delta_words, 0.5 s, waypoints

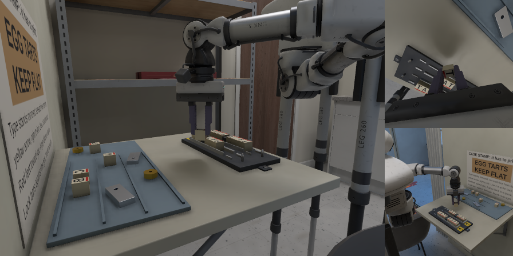R 19 118 566, -1 100 0, -97 0 26, 25. Base. Camera 194, 0 20 98, 100 2 0

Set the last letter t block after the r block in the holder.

R right 57 down 2 away 5 ccw 41 close 8 B500500500
